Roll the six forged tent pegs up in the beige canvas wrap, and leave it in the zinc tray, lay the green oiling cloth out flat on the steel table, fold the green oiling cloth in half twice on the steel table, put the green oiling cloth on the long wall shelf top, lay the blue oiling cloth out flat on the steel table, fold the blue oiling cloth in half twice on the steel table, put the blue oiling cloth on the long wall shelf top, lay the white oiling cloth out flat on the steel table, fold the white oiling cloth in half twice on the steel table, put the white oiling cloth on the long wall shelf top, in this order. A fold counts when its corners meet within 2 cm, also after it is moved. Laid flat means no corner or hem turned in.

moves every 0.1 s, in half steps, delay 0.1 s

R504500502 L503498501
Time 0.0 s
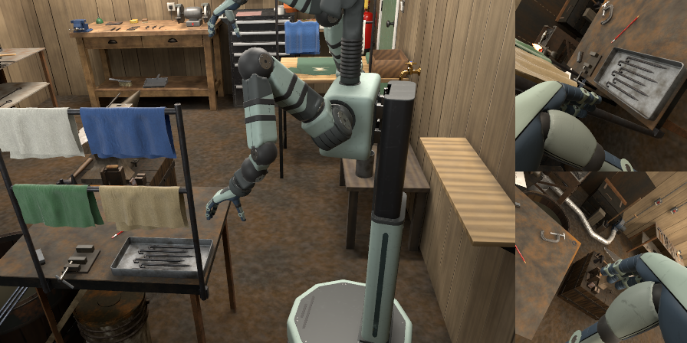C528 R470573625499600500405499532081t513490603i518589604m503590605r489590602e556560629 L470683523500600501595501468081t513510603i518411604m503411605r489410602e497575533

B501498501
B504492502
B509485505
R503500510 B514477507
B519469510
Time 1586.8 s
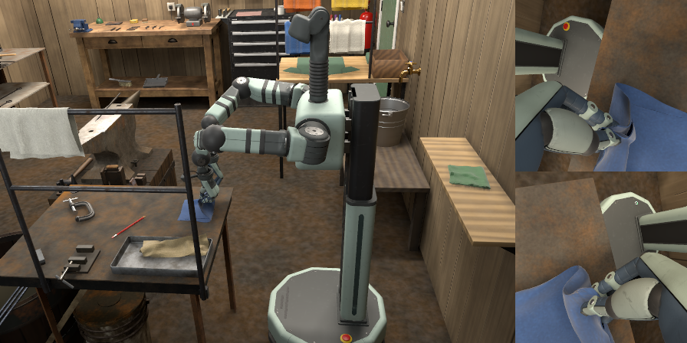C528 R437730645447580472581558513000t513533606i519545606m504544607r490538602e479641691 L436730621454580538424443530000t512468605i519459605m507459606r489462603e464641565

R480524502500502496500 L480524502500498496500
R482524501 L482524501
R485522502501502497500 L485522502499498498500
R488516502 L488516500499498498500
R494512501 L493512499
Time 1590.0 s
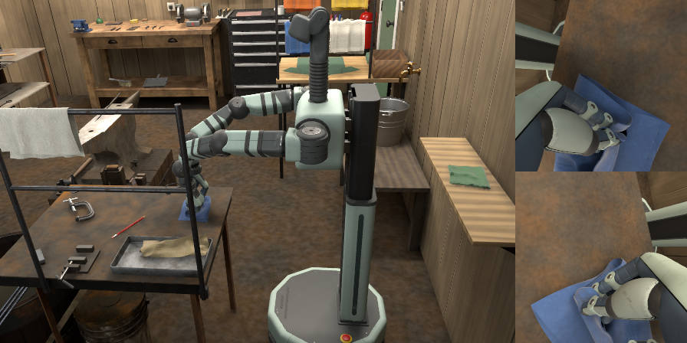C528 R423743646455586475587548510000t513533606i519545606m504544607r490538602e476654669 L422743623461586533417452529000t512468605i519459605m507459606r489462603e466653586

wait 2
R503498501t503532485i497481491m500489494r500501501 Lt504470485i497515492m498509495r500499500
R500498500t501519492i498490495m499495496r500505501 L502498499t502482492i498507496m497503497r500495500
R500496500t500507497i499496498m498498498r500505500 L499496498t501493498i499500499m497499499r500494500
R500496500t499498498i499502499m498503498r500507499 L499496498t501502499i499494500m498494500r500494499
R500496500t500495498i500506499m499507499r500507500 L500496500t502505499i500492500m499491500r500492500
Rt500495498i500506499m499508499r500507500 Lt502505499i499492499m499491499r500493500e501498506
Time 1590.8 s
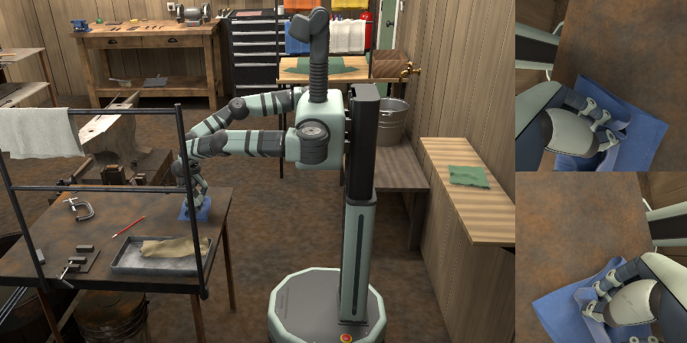C528 R422742646455586475587548510004t512531605i518547605m504547605r490546602e476654668 L421742623462586533417452529004t512469604i518453605m504453605r489454602e467653587

Rt500498499i500503500m500502500r500503501 Lt500502500i500497500m499498500r500497500
R504496500t500498500i500502500m500501500r500504500 L503496498t500502500i500498500m500499500r500497500e501494502
R502496499t500498501i500502501m500501501r500504500 L502496499t500502500m500499500r500497500e500496504
R498494501t500495501i500504500m500505500r500506500 L498496501t500505500i500496500m500496500r500494500
R499494498t500498500i500502500m500502500r500502500 L498496501t500502500i500498500m500498500r500498500
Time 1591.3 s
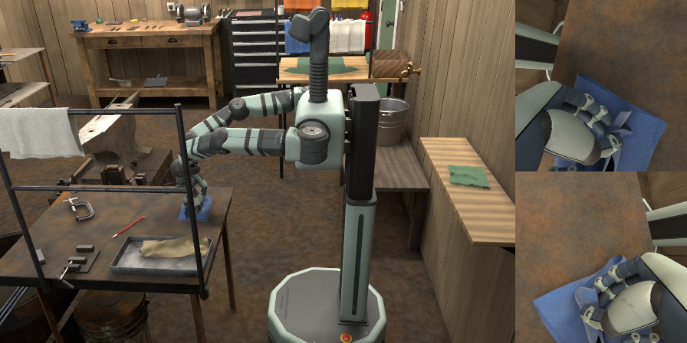C528 R422742646455586475587548510014t512526604i518553605m503552605r490553602e476654667 L421742623462586533417452529014t513474604i518448605m503447605r489447602e467652587

R500494500t500497500i500503500m500503500r500503500 L498494501t500504500i500496500m500497500r500496500
R500496500t500496500i500504500m500504500r500504500 Lt500504500i500496500m500496500r500496500
R500496500 L500496500
Le503500505
Rt500499500m501500500r500499500
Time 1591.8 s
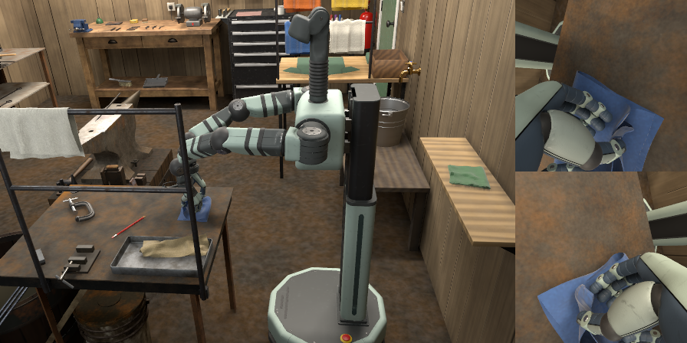C528 R421741646455586475587548510023t512522604i518557605m503557605r490558602e476655665 L420741623462586533417452529024t513479604i518443605m503443605r489442602e467651588

Rt500497500i500503500m500503500r500503500 Lt500503500i500497500m500497500r500497500
R503496501t500499500i500501500m500501500r500501500 L500496500t500501500i500499500m500499500r500499500
R500494500t500497500i500503500m500503500r500504500 Lt500504500i500496500m500496500r500496500
R500494500t500499500i500501500m500501500r500501500 L500496500t500501500i500499500m500499500r500499500
R502496499t501496500i500503500m500503500r500503500 L500496500t500503500i500497500m500497500r500497500
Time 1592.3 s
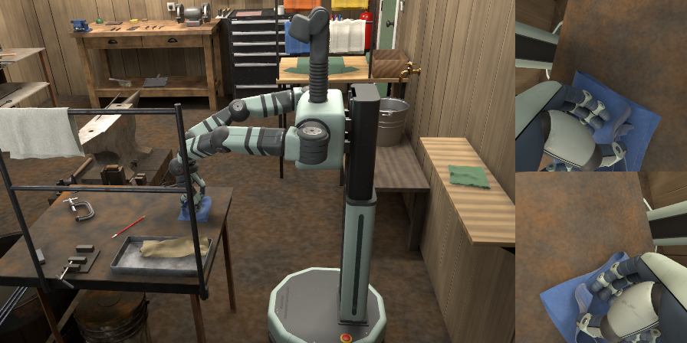C528 R420740646455586475587548510029t512519604i518560605m503560605r490561602e476655664 L419741623462586533417452529030t513482604i518439605m503439605r489439602e467651589

hold
R503498501i500502500m500502500
Rt500499500
hold
hold
L503496498501500502500
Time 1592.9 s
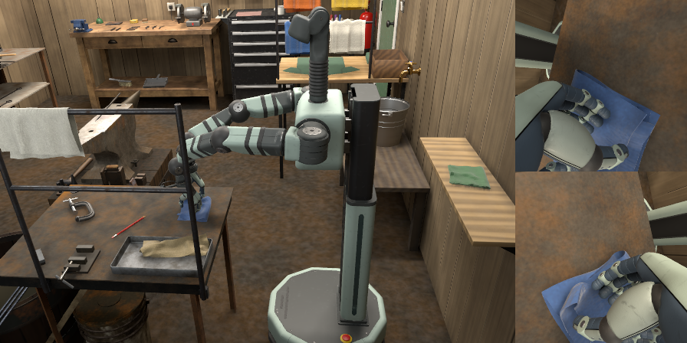C528 R419740646455586475587548510034t513516604i518562605m503562605r490563602e476655664 L419741623462586533417452529034t512483604i518437605m503437605r489437602e467651589

R504498502499500503500 L501496497502500503500
R502496503498500505500 L498496497501498506500
R498496505499502510500 L497496495503498510500
R497498506498502513500 L496496493504498511500
R495498507498502513500 L494496494507498512500
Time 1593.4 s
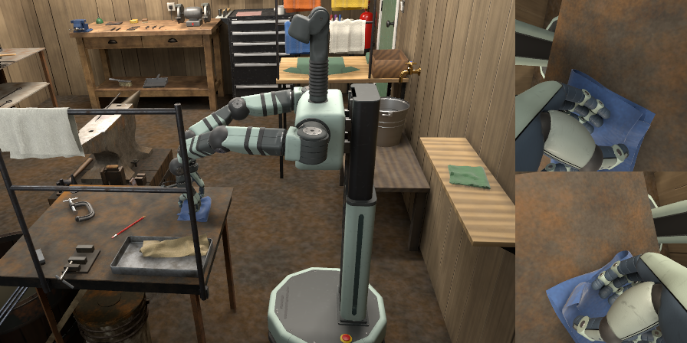C528 R418740647449583475584554509034t513516604i518562605m503562605r490563602e476653670 L417740623456583535420446526034t512483604i518437605m503437605r489437602e466649584

R494496506496502514500 L495498496507498512500
R493496504496502514500 L494498494505498513500
R493498504497502511500 L495500496504498511500
R493500504497502511500 L494500497505498509500
R493500504499502510500 L494500497504498507500
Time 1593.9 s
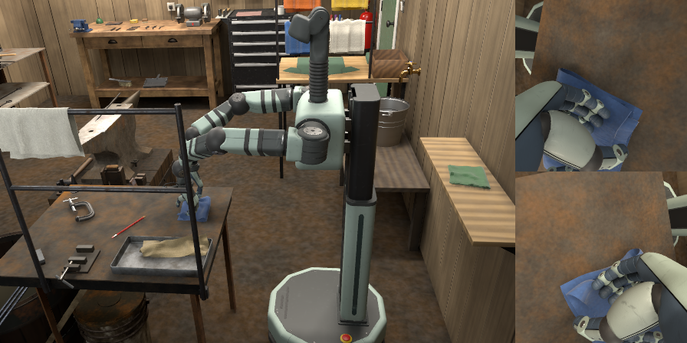C528 R415740648440576474577563506034t513516604i518562605m503562605r490563602e476652678 L415740622447576538426437522034t512483604i518437605m503437605r489437602e464647577

R493500504498502508500 L494500497503498510500
R493502504498502508500 L496502498503498510500
R493502504499502510500 L496504498504498507500
R492502502498502508500 L496504498504500507500
R493502504498502508500 L497504499502500508500
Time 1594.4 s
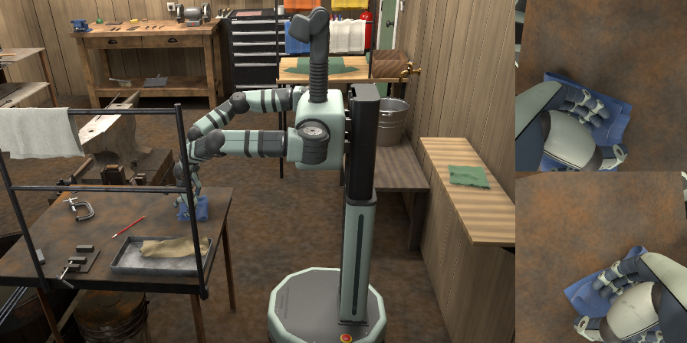C528 R412740649434570474572569503034t513516604i518562605m503562605r490563602e476653682 L413741622441570540430431519034t512483604i518437605m503437605r489437602e464648573

R497502502 L499502498
R500500500499500503500 L502500499501500502500
L502500499501500502500
L502500499
hold
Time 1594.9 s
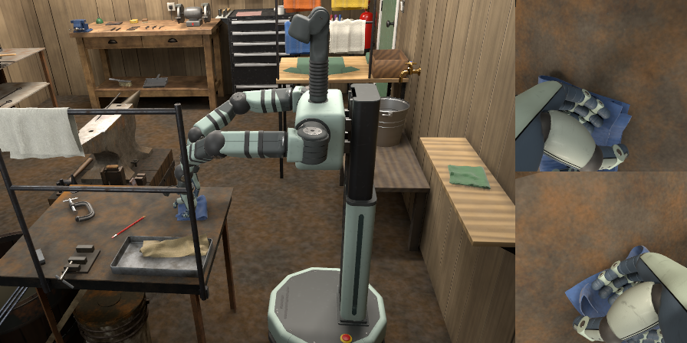C528 R411741649432568474570571503034t513516604i518562605m503562605r490563602e477653683 L412741622439568540432429518034t512483604i518437605m503437605r489437602e464648573

hold
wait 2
R500498500
hold
R502498499
hold
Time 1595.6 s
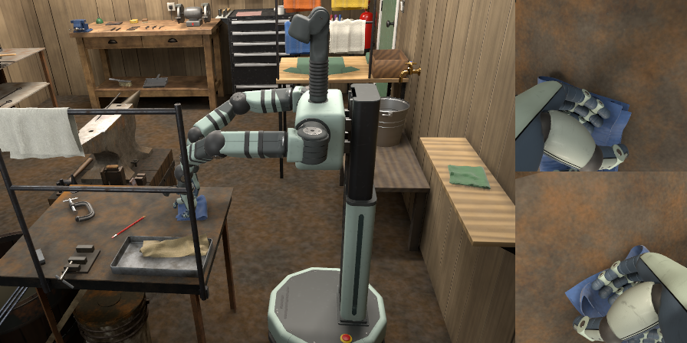C528 R411741649432569474570571503034t513516604i518562605m503562605r490563602e476653682 L412741622439568540432429518034t512483604i518437605m503437605r489437602e464648573

hold
R503496501
R503494501501500502500
R502492499499500503500 L502500499
R500488500499500503500 L502502499
R498488501499500503500
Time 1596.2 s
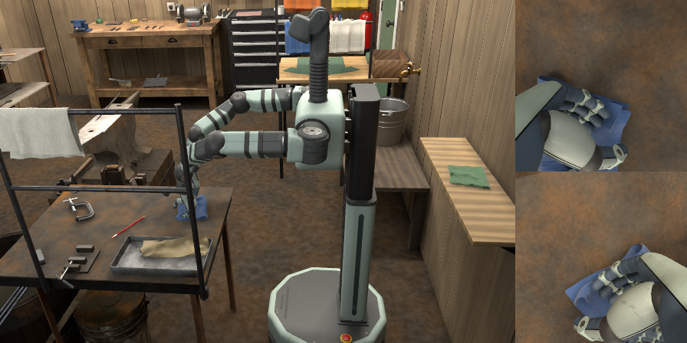C528 R411739649431568473570572503034t513516604i518562605m503562605r490563602e477653683 L412741621439568540432429518034t512483604i518437605m503437605r489437602e464648573

R498490501500500504500 L504502500
R498494501500502504500
R497496502499502503500 L502500499
R494500501498500504500 L502500499
R493502499 Lm501499500
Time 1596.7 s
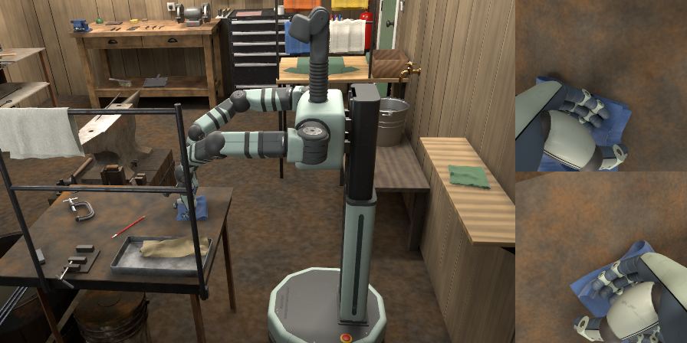C528 R409738650429565474567574502034t513516604i518562605m503562605r490563602e477652684 L412742622439568540432429518033t512483604i518438605m503438605r489437602e464649573

R493502499500500504500
R495502498500500504500 Li500499501
R497504499 Lm500499501
R498506501499502503500
R498506501
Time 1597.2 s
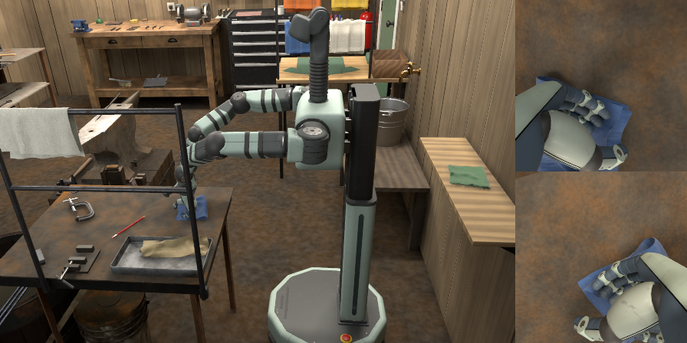C528 R407739649427563473565576501034t513516604i518562605m503562605r490563602e477653683 L412742622439568540432429518033t512483604i518438606m504438605r489437602e464649573

R500506500
R501508497
R502508499499500503500
R502504499 Li500498500
R503502501
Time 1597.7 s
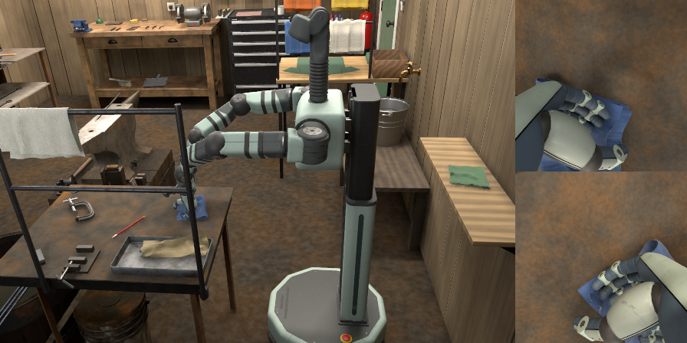C528 R406741649426562473564577500034t513516604i518562605m503562605r490563602e477655683 L412742622439568540432429518033t512483604i518438606m504438606r489437602e464649573

hold
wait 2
R502498499m500502500 L502498499i500498500m500498500
R502496499m500502501 L502496499
R502492499 L502492499
R503488501 L503490501
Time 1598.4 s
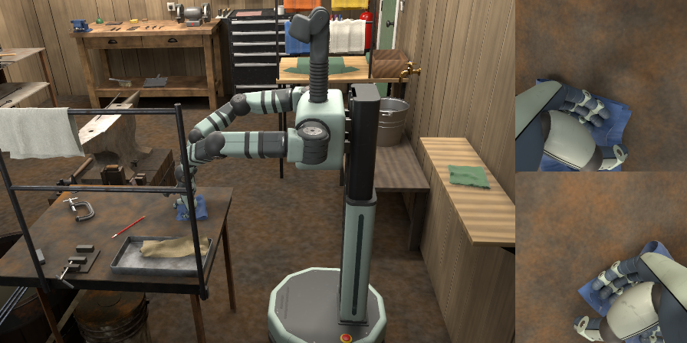C528 R406741649426562473564577500034t513516604i518562605m503562605r490563602e477655683 L412742621439568540432429518034t512483604i518437605m503437605r489437602e464649573

R504486500 L504486500m500500499
R504484500t500499500i500501500r500501500 L504482500t500501501r500499500
R506480499501500497500m500500499 L503480498t500501500
R507478501t500498500i500502500m500501499r500502500 L506480499499500498500t500503500i500499500m500498501r500498500
R507478501501498493500t500496500i500504500m500503500r500504500 L510478497500500496500t500504500i500497500m500497501r500497500
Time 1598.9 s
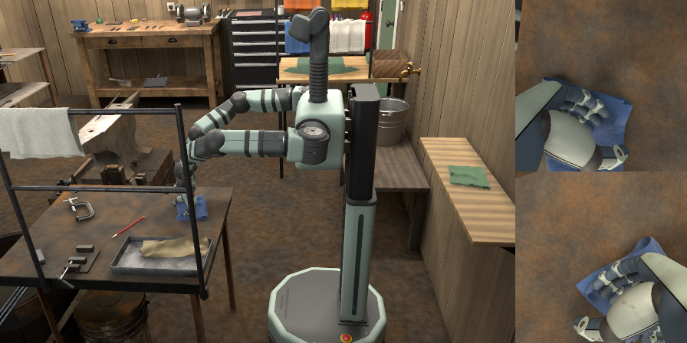C528 R406738649426562474564576501035t513516604i518563605m503563606r489563602e477653684 L412738621439568540432429518036t512484605i518436605m503436605r489436602e464646572

R512478505503498489500t500498500i500502500m500502500r500502500 L511476496499500494500t500502500i500499500m500499500r500498500
R516474505504498486500t500496500i500504500m500504500r500504500 L514476492496502493500t500504500i500496500m500496500r500496500e502478508
R522474506504498486500t500499500i500501500m500501500r500501500 L519476489496502493500t500501500i500499500m500499500r500498500
R526474509502498487500t500496500i500504500m500504500r500504500 L523474487496502493500t500504500i500496500m500496500r500496500
R528472509503498489500t500499500i500501500m500501500r500501500 L526474485496502493500t500501500i500499500m500499500r500499500
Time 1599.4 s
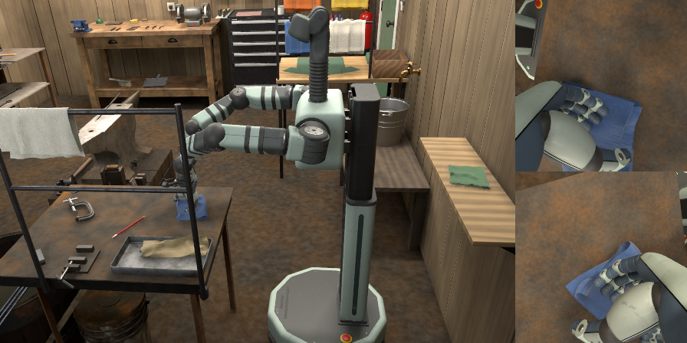C528 R410731651434570474572569504043t513512604i518567605m503567605r489568602e476647683 L416732620444573539428434520044t512489604i518433605m503433605r489432602e464639570

R528474509503498489500t500496500i500504500m500504500r500504500e500492504 L525474483499500494500t500504500i500496500m500496500r501496500
R526478509501498490500t500499500i500501500m500501500r500501500e500492504 L523478487499500494500t500501500i500499500m500499500r501499500
R519484505501498493500t500496500i500504500m500504500r500504500e500490500 L517484490t501504500i500496500m500496500r500496500
R512488505t500494500i500505500m500506500r500505500e499494494 L510488494t501506500i500495500m500495500r500495500
R508496502501500497500m500505500r500505500e497502495 Lm500495500
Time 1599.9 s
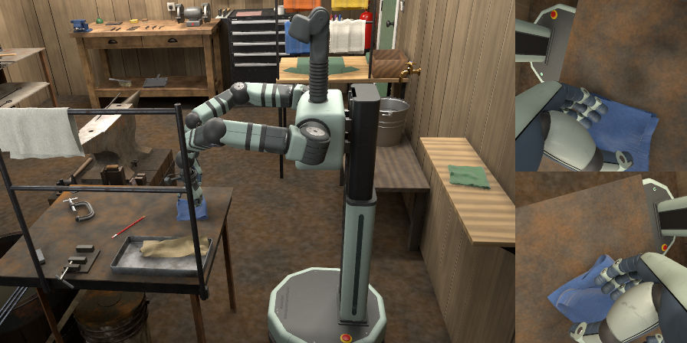C528 R416726652440576474577563506050t512508604i518571605m503571605r489571602e477643685 L421727616447576538425437522050t512492604i518429606m503429605r490429602e464635566

Lt500503500
hold
L501494502500500500500
L504498500
hold
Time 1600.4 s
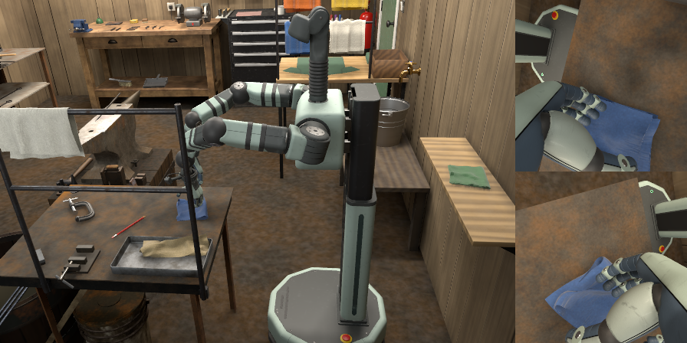C528 R416726653441576474578562506060t512503604i518575605m503575605r489576602e477643685 L421726616447576538425438522060t513497605i518425606m503424605r490424602e465634566

R503498501
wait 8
R510498501502496499500i500501500m500501500 L503498498
R519496505503492498500t500499500r500501500 L507498496i500499500r500499500
R532492512506486499500t500498500i500502500m500502500r500502500 L510498494
R545490518508480498500m500501500 L516496491500502500500t500501500
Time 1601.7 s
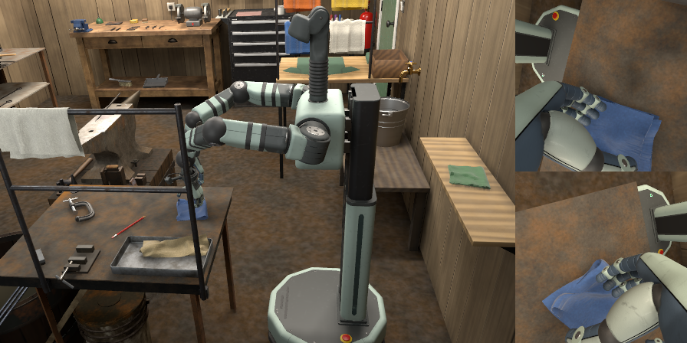C528 R418726653442577473578562509061t512503604i518576605m503576605r489576602e477642686 L422726616448576538425438522060t513497605i518425606m503424605r490424602e465634566

R553488521510474494500t500497500i500503500m500503500r500503500 L518496487
R558488522512472493500t500499500i500501500m500501500r500501500 L520496486500502500500m500499500
R558488522512470493500t500496500i500504500m500504500r500504500 L521496484501502502500
R558488522512468493500t500499500i500502500m500502500r500501500 L521496484i500499500r500499500
R555488520512468493500t500496500i500504500m500505500r500504500 L520496486500502500500
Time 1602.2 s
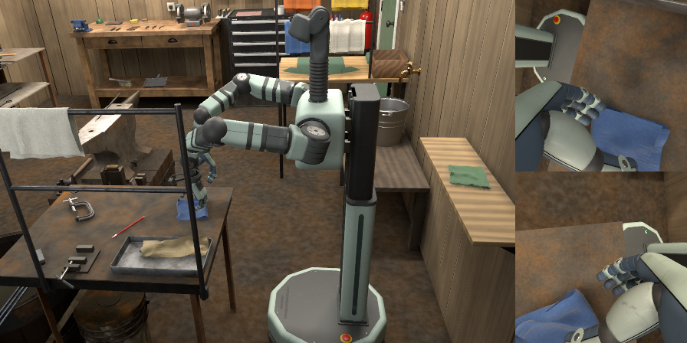C528 R431723658453582468576556533067t512500604i518579605m503579605r489580602e480636693 L426726613448576539426437523061t513498605i518424606m503424605r490424602e465632561

R548490516512470493500t500498500i500501500m500502500r500502500 L520496486t500501500m500499500
R543492515512470493500t500495500i500504500m500504500r500505500 L521498484502502499500
R539494512512468493500t500498500i500501500m500501500r500502500 L521498484
R533494509513468495500t500496500i500504500m500504500r500504500 L520496486501502502500
R525494507513468495500t501499500i500502500m500502500r500502500 L520496486i500499500r500499500
